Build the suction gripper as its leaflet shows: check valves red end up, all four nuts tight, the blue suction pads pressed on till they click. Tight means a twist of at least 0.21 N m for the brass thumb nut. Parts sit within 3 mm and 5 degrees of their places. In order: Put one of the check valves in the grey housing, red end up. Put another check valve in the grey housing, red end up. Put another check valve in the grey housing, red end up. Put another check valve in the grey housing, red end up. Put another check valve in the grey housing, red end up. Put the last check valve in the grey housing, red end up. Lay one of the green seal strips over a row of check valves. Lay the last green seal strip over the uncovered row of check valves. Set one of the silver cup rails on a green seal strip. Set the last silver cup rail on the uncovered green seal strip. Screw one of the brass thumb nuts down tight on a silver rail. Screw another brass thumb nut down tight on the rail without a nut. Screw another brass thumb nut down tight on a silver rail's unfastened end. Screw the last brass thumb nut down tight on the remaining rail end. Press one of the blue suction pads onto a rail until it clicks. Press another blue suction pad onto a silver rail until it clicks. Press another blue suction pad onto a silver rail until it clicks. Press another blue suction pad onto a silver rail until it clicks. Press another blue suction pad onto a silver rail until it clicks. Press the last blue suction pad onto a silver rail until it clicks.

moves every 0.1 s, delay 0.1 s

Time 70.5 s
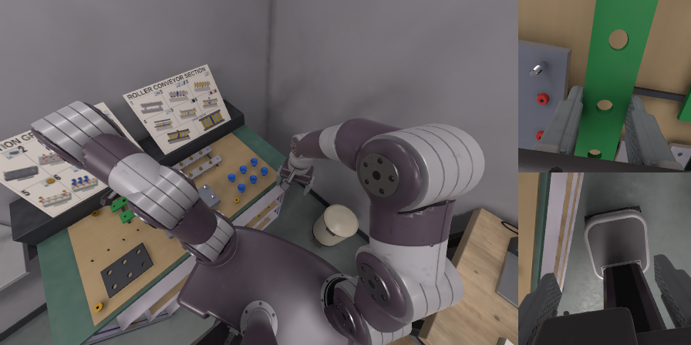C556 R531645332500600500592500462094e545542282 L396662327499600500434499575042e431549303

L554487486
L554491486
L553496487
L550502487
L537510490
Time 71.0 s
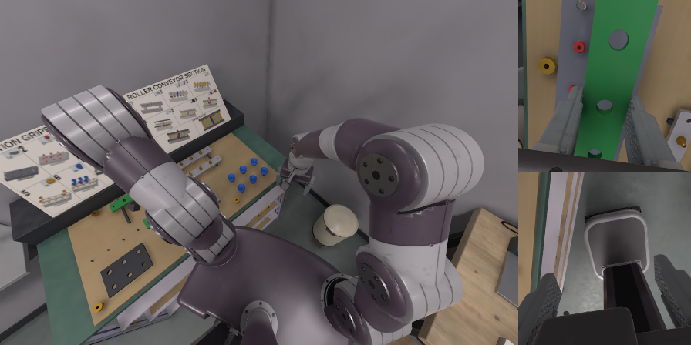C556 R531645332500600500592500462094e544542282 L424659320499600500434499575042e449541297

L523514493
L511509497
L504502499
hold
hold
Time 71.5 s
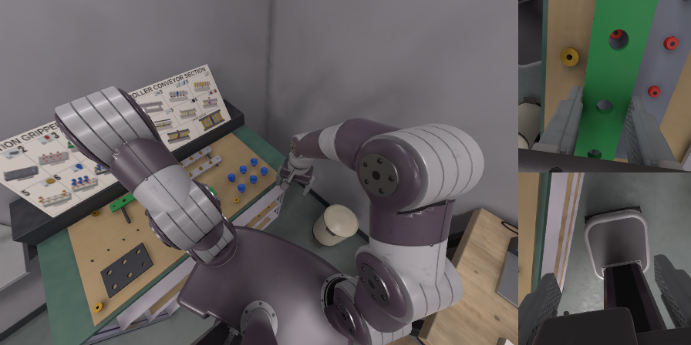C556 R531645332500600500592500462094e545542282 L430663318500600500434500575042e449542298

L501499499
hold
hold
hold
L501503499
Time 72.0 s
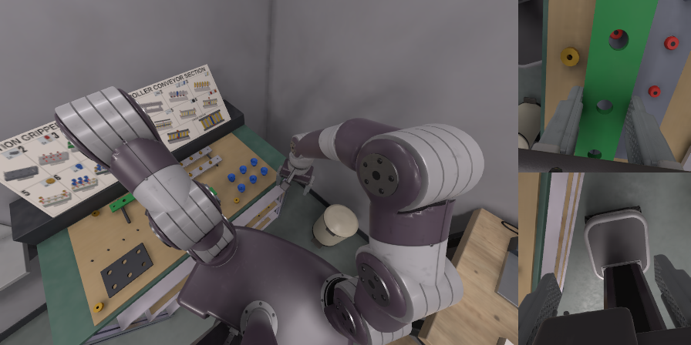C556 R531645332500600500592500462094e545542282 L430664318500600500434500575042e449542298

L500507499
L500507500
L501506500500499501500
L501507499
L501509499
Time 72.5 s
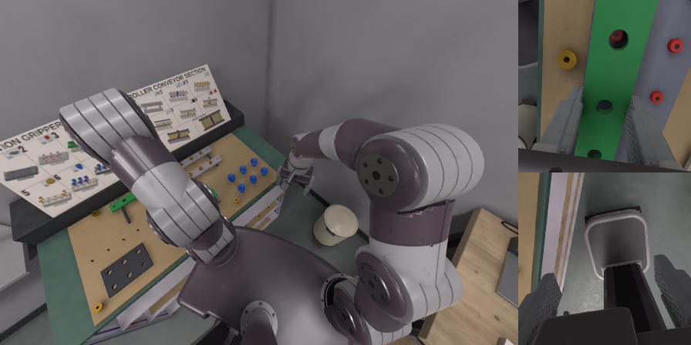C556 R531645332500600501592500462094e545542282 L430668319500600501434500575042e446545301

L501512498
L500515498
L501518499
L501522499
L500513500
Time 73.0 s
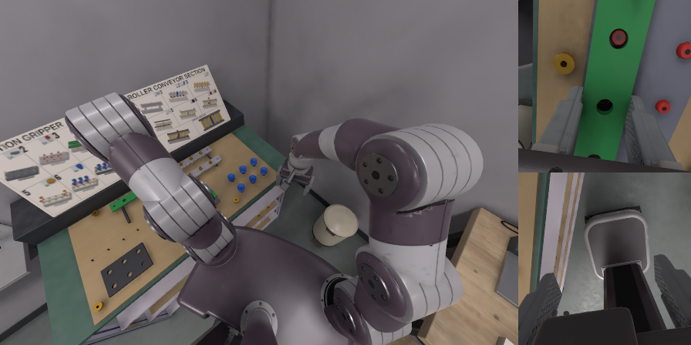C556 R531645332500600501592500462094e544542282 L429674318499600500433499575041e441549306

L501504499500501499490
L501500499501500499490
L501500499501500499490
hold
hold
